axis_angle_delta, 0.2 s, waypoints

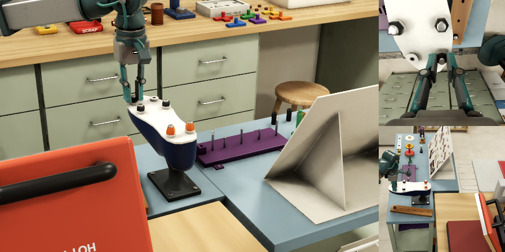R 643 -510 170, 0 0 -100, -100 4 0, 15. Base. Camera 215 -1620 667, 41 80 -44, 89 -46 1

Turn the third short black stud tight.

position: 0.0 0.0 0.0; rotation: 0.00 0.00 -1.00 36.3; gripper: 0.0
base: -0.1 0.0 0.0
